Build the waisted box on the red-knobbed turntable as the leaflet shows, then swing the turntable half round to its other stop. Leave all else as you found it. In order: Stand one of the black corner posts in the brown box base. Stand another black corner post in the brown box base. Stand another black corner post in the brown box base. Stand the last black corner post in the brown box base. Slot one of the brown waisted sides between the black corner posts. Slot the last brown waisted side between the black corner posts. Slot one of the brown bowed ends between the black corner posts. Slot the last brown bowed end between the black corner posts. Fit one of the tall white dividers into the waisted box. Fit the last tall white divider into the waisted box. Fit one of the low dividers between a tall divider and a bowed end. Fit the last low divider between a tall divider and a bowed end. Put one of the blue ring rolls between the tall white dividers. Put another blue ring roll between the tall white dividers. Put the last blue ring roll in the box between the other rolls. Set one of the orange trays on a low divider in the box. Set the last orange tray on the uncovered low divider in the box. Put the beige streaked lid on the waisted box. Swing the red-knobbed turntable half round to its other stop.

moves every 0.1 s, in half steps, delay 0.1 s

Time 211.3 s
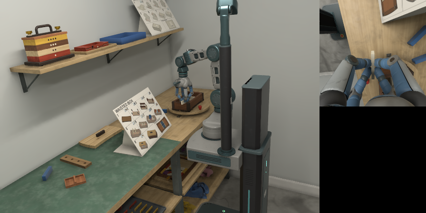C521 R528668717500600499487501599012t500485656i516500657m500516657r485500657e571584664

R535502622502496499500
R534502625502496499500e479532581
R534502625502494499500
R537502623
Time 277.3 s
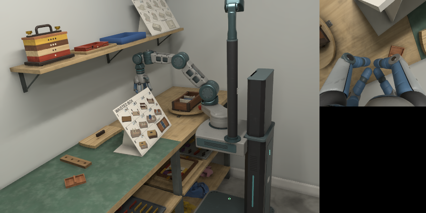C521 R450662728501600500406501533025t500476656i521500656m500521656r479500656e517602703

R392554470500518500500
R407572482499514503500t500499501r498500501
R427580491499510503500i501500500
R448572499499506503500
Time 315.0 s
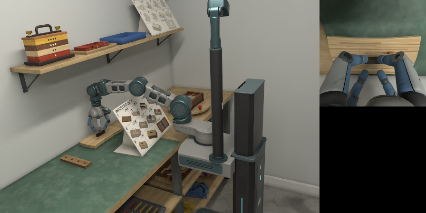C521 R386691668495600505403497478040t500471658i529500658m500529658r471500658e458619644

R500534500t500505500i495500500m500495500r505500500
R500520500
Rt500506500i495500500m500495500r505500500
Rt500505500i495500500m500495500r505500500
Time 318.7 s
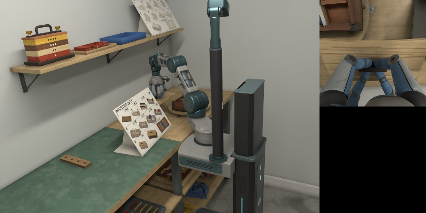C521 R488669751499600504401500484017t500484655i516500656m500520657r479500656e522599683

R615482528500498500500i461501469m498456465r543501467
R617488530500496500500i461501468m498456465r543501467
R619494530501496502500i461502468m498456465r543502467
R616500532501494502500i461502469m498456465r543502467
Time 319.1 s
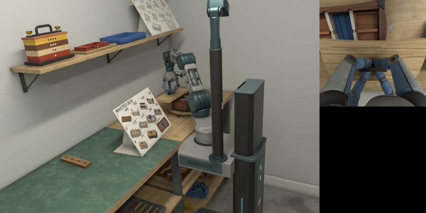C521 R516666758498600504402499482017t500484655i516500656m500520657r479500656e536597685

R604504528501494502500t499525484i461502469m498456465r543502467
R588508526501494502500t499525484i461502469m498456465r543502467
R560514517501496502500t499525484i461502469m498456465r543502467
R534518510501498502500t499525484i461502469m498456465r543502467
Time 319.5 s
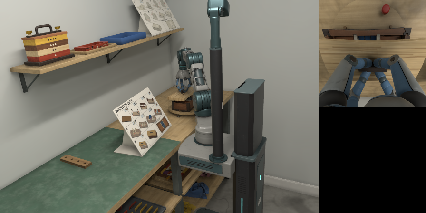C521 R533668763497600505402498478017t500484655i516500656m500520657r479500656e546599689

R511512503t499525484i461502469m498456465r543502467
Rt499525484i461502469m498456465r543502467
R501496497500500500500t499525484i461502469m498456465r543502467
Rt499525484i461502469m498456465r543502467
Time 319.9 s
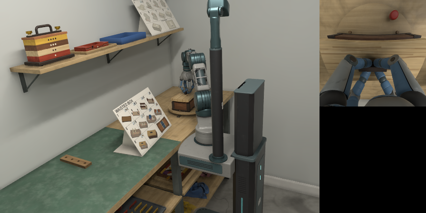C521 R536671763496600505403497477017t500484655i516500656m500520657r479500656e547600689

Rt499525484i461502469m498455465r543502467
Rt499525484i461502469m498455464r543502466
R501498497501500502500t499525484i461502469m498455464r543502466
R503498493t499525484i461502469m498455464r543502466
R505498492502500503500t499525484i462502469m498455464r543502466
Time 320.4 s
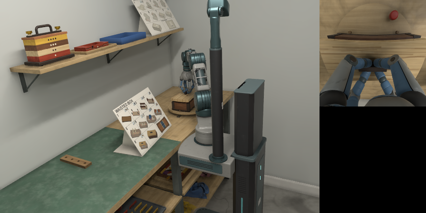C521 R536671763495600505403497477017t500484655i516500656m500520657r479500656e548599688

R503500493t499525484i462502469m498455464r543502466
R502504496t499525484i462502469m498455464r543502466
R500506500t499525484i462502469m498455464r543502466
R500506500t499525484i462502469m498455464r544502466
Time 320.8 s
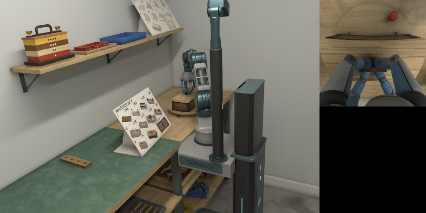C521 R537672762494600506403496477017t500484655i516500656m500520657r479500656e549599688

R499504498t499525484i462502469m498455464r544502466
R501504497t499525485i462502469m498455464r544502466
R499502498t499525485i462502470m498455464r544502466
R500502500t499525485i462502470m497455464r544502466
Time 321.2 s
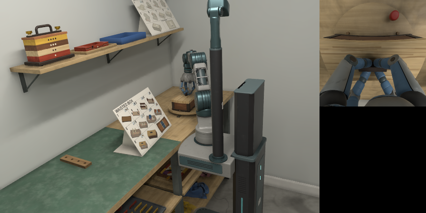C521 R537673762494600506403496477017t500484656i516500656m500520657r479500656e548599688

Rt499525485i462502470m497455464r544502466
Rt499525485i462502470m497455464r544502466
Rt499525484i462502469m497455463r544502465
R500498500t499525484i462502469m497455463r544502465
Rt499525485i462502470m497455464r544502466
Rt499524485i462502470m497455464r544502466
Rt499524484i462502469m497455463r544502465
R500496500t499524485i462502470m497455463r544502465
Rt499524485i462502470m497455463r544502465
Rt499524485i462502470m497455463r544502465
Rt499524485i462502470m497455463r544502465
Rt499523486i464502472m498456465r542502467
R500500500t500512494i481501489m498476487r523501487
Rt500499500i501500500m500501500r499500500
Rt500498500i502500500m500502500r498500500
Rt500496500i504500500m500504500r496500500
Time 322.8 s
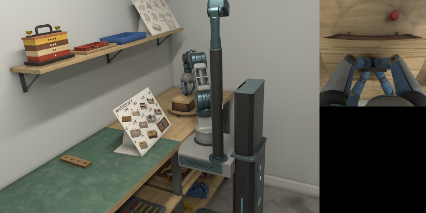C521 R537673763494600506403496477021t500482656i518500656m500522658r477500657e548599688

Rt500493500i507500500m500505499r495500499
Rt500491501i509500501m500505500r494500500
Rt500494501i509500501
Ri508500502m500501500r500500501
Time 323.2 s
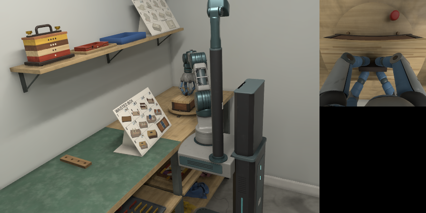C521 R537673763494600506403496477035t500474657i525500656m500528657r471500657e548599688

R501492497i503500501m500498500r501500500
R501476497t500503499i495500499m500493497r506500498
R499460487498516501500t500503499i494500499m500494498r505500498
R495454468497538502500t500499500i499500500m500499500r501500500
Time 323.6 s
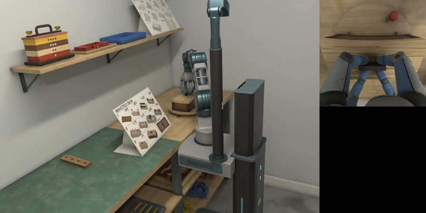C521 R537670762494600506403495478031t500475656i525500656m500524656r474500656e548598686

R490464450496556505500t500496501i505500501m500505501r496500501
R487478440496570505500t500495502i506500502m500507502r495500502
R488490435494578506500t500497501i505500501
R489496432494580506500
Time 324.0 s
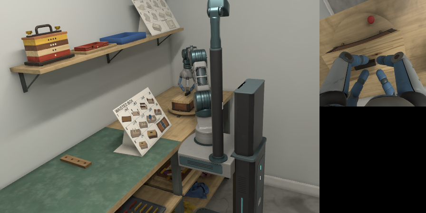C521 R535664751494600506403492522038t500471658i528500657m500528657r472500657e547590675

R488498430494578506500
R487500433494578506500
R487500433493578507500
R487500433493578507500
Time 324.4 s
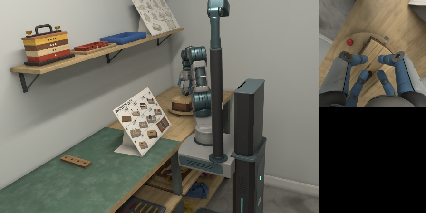C521 R532663737493599507431490572040t500470658i530500657m500530657r471500658e544585661

R489498432493580507500
R489500432491580505500
R487500433491578505500
R488500435493578507500
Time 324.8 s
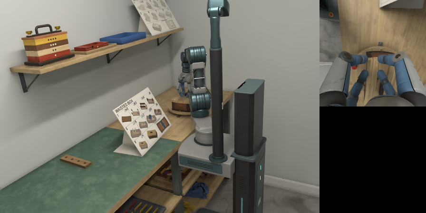C521 R529663723492599507483492598040t500470658i530500657m500530657r471500658e541583646

R487498433493578507500
R489500432493578507500
R487500433490578506500e489508436
R488500435490580506500
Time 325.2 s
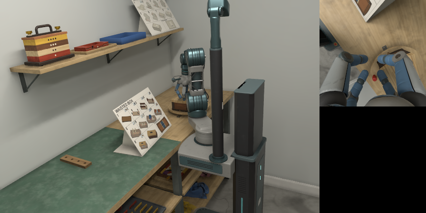C521 R527663708491599507539497592040t500470658i530500657m500530658r471500658e538584632

R490502434490580506500
R487506433493578507500
R488510437493572507500
R491516442491566505500
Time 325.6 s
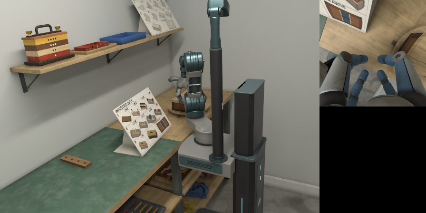C521 R524664694490599507583504556040t500470658i530500657m500530658r471500658e533588618

R493520455493554504500
R495522468495538503500
R497516483497520502500
R499508494
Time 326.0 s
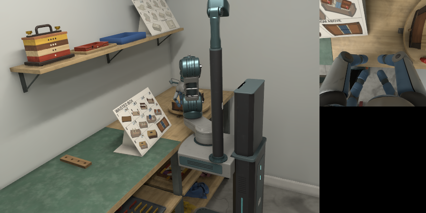C521 R523668685489599507597509524040t500470658i530500657m500530658r471500658e529590611

hold
hold
hold
B499500503
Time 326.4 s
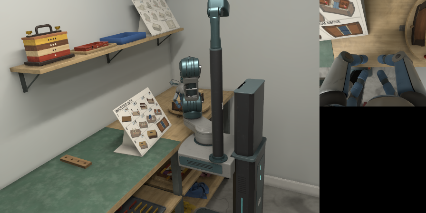C521 R522669685489599506597509523040t500470658i530500657m500530658r471500658e529590611

B496500510
B491500520
B487500530
B483499539
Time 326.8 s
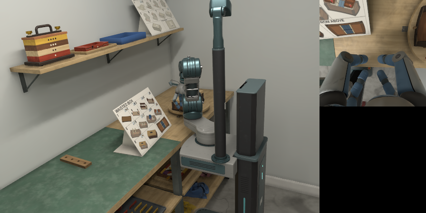C521 R521669681489599506596509528040t500470658i530500657m500530658r471500658e531590607

R499500498 B480499547
B476499554
B473499560
B471498567
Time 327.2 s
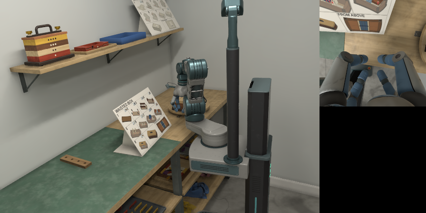C521 R516669669488599504590509543040t500470658i530500657m500530658r471500658e539590597

B469498572
B467498575
R500498500 B465497577
B465497580
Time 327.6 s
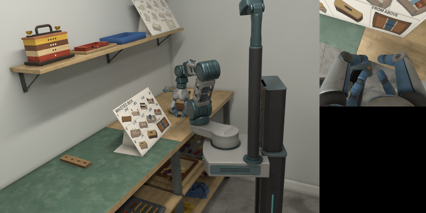C521 R514669650488599501578509562040t500470658i530500657m500530658r471500658e552590586

B465497579
B465497577
B466497575
B468498572
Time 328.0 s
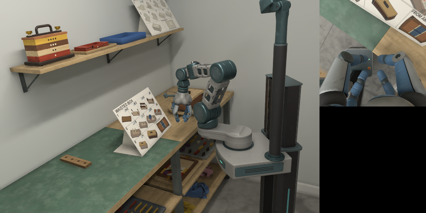C521 R516669631488599498560509579040t500470658i530500657m500530658r471500658e568590577

B469498567
B472498563
B475498558
B478498550
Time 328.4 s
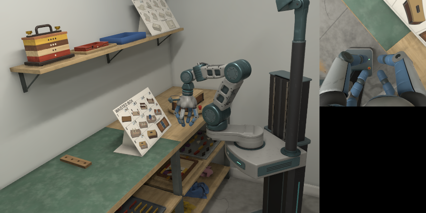C521 R521669615488599496543509590040t500470658i530500657m500530658r471500658e583591574

R498502501 B481499541
B485499532
B489499524
R498500501 B493499516
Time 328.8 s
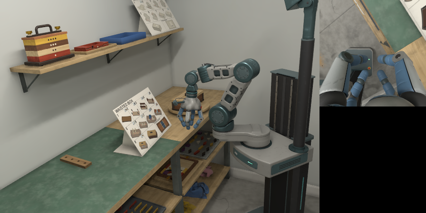C521 R525669608489599495534509594040t500470658i530500657m500530658r471500658e591590573

R501500502
B494499495
B484500482
B471500466
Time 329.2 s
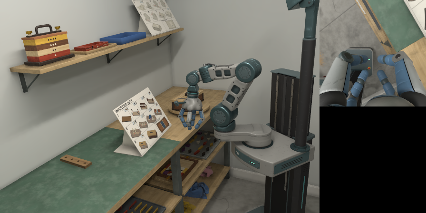C521 R528669610489599495534509594040t500470658i530500657m500530658r471500658e594590575

R503498505500502500500 B460501451
B452502440
B445503431
B440504426
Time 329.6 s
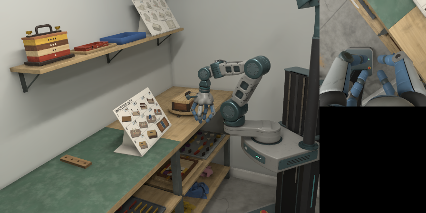C521 R551669633489599497549508587040t500470658i530500657m500530658r471500658e611590587

R503498501 B436505423
B436505423
B438505427
B442505433
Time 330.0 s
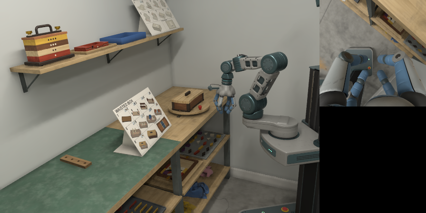C521 R589669657488599499568509573040t500470658i530500657m500530658r471500658e636590599

B448504441
B457503453
B467503465
B478502477
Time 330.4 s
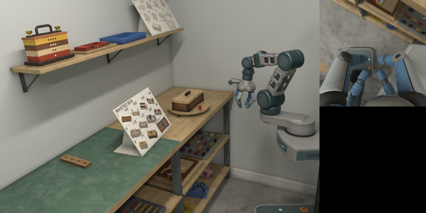C521 R618669668488599501578509562040t500470658i530500657m500530658r471500658e655590604

R497502499 B490502491
R496502498
hold
hold
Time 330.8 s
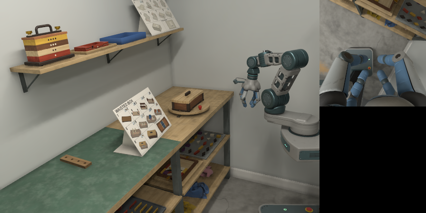C521 R621669669488599502579509561040t500470658i530500657m500530658r471500658e658590604

hold
hold
B500500500
B504500498
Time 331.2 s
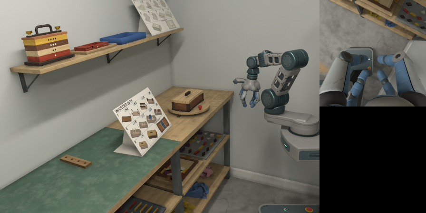C521 R621669669488599502579509561040t500470658i530500657m500530658r471500658e658590604

B511500493
B521500486
B531499477
B539499469
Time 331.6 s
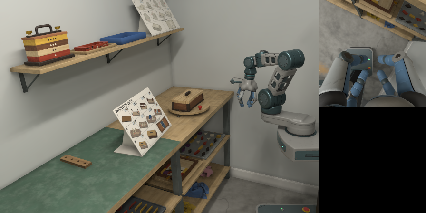C521 R614669672488599502581509559040t500470658i530500657m500530658r471500658e650590606

B547498465
B553497463
B559497460
R501500502 B563497460
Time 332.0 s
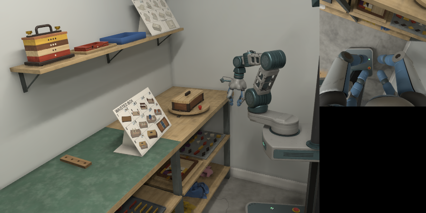C521 R599669683488599503586509550040t500470658i530500657m500530658r471500658e628590614

B566496458
B568496457
B568496460
B567496462
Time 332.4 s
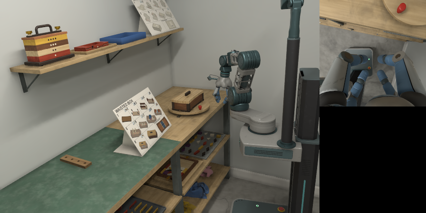C521 R581669701489599505592509538040t500470658i530500657m500530658r471500658e600590628

R500500500 B564497463
B559497467
B554497470
B548498473
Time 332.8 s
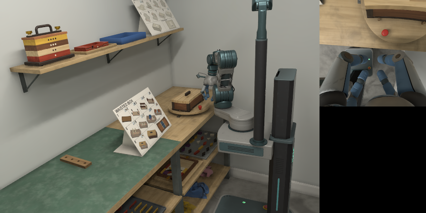C521 R567669717490599506596508528040t500470658i530500657m500530658r471500658e578590643

B540498479
B532498483
B523499488
B514499495
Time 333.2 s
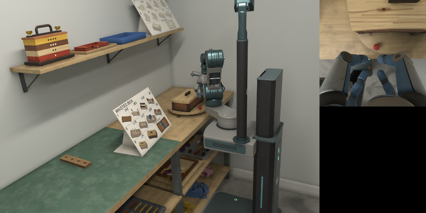C521 R559669728490599506597508522040t500470658i530500657m500530658r471500658e566590653

hold
hold
hold
hold
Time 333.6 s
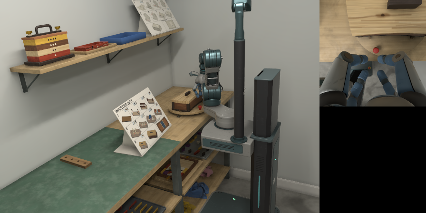C521 R559669728490599506597509522040t500470658i530500657m500530658r471500658e565590654

R495516508 B500500500
R494534513
R489550521
R487558524500498500500e481476549
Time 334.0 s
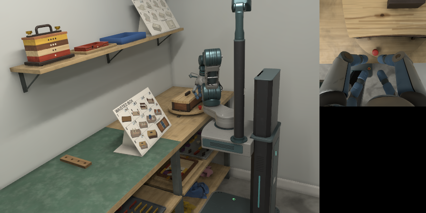C521 R557675731490599506597509522040t500470658i530500657m500530658r471500658e566588658

R489554521e462478549
R491546512e463484539
R494538506e472488531
R497536502e477490528
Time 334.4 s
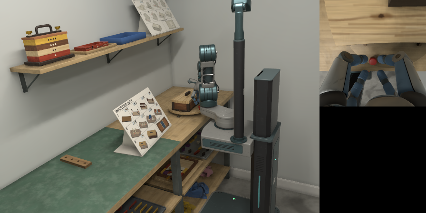C521 R555685734490599506597509523040t500470658i530500657m500530658r471500658e559584668

R497532502e482494525
R497528502e487496522
R498516501
hold
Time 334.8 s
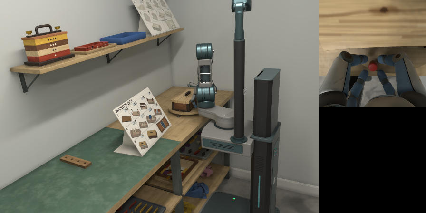C521 R555691734490599506597509523040t500470658i530500657m500530658r471500658e556583673

R500500500
Rt500505500i495500500m500495500r505500500
hold
Rt500505500i495500500m500495500r505500500
Rt500505500i495500500m500495500r505500500
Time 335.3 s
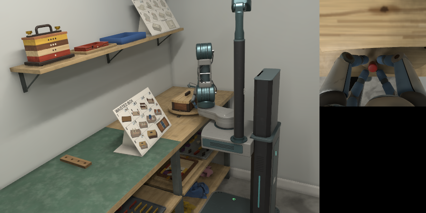C521 R555691734490599506597509523032t500475658i526500657m500526658r474500658e556583673

Rt500505500i495500500m500495500r505500500
Rt500506500i495500500m500495500r505500500
Rt500506500i495500500m500495500r506500500
Rt500501500i495500500m500495500r506500500
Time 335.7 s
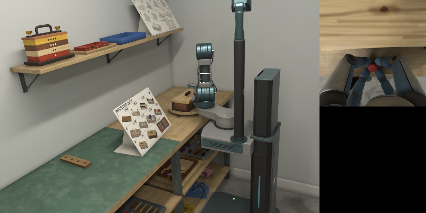C521 R555691734490599506597509523021t500480658i521500658m500521658r480500658e556583673

Rt500502499i498500499m500497499r503500499
Rt500506497i494500496m500493496r507500496
Rt500509496i489500494m500489494r511500494
Rt500510495i488500494m500487493r513500493
Rm500488494
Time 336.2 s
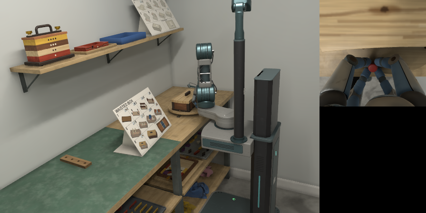C521 R555691734490599506597509523018t500482657i519500657m500519657r482500657e556583673

Rr512500494
Rt500508496
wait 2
R512498509500488500500
R526498519500474500500e502498527
R541498536500458500500e506498548
R546498549502444499500e520500563
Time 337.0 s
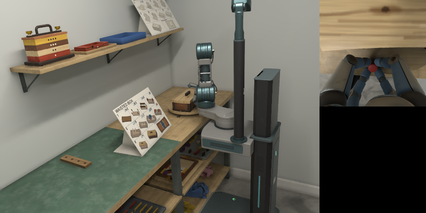C521 R558691737489599504593509535018t500482657i519500657m500519657r482500657e557583679

R549498564502434499500e537504576
R546498575500428500500e544508583
R535498584501426502500
R524498589501426502500
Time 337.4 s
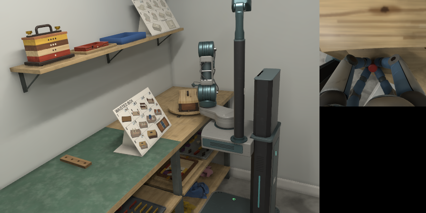C521 R568691750488599499566509574018t500482657i519500657m500519657r481500658e566584696

R510498590503426501500
R499498590502426499500
R486498588502424499500
R473498587502424499500
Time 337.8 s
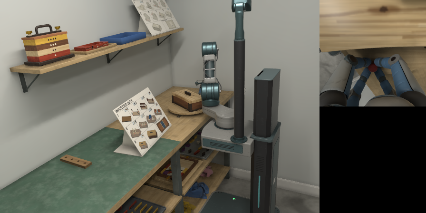C521 R570691768491599493519509598018t500482657i519500657m500519657r481500658e570590714

R461498582501426502500
R453498576501426502500
R440498567503426501500
R432498561502426499500
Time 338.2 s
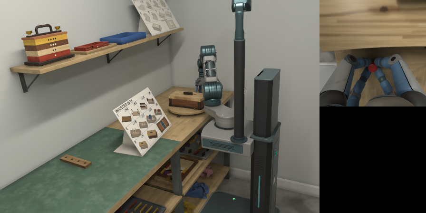C521 R563691785495599488465509593018t500482657i519500657m500519657r481500658e568598728

R424498551500426500500
R417498541500426500500
R412498528503426501500
R409498516503426501500
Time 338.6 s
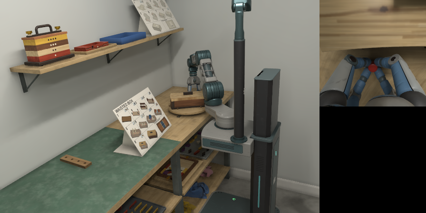C521 R548691795502599488422509562018t500482657i519500657m500519657r481500658e559607736

R409498504500426500500
R410498494500428500500
R420498483500436500500
R434498480500446500500
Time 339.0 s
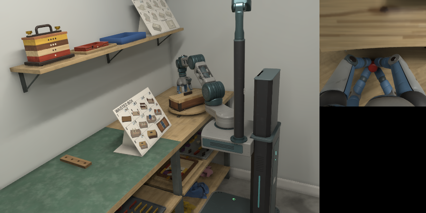C521 R530691797507599491401508514018t500482657i519500657m500519657r481500658e548613736

R451498481500458500500
R466498483502470499500
R481498488502484499500
hold
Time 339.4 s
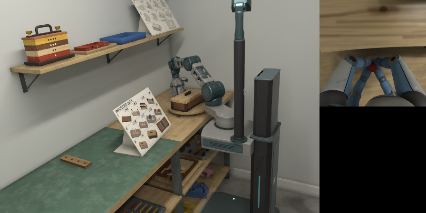C521 R521691793510599494401509486018t500482657i519500657m500519657r482500658e544612734

R499498498
hold
hold
R498498497498500501500
R494498494498496501500i489499495r513499493
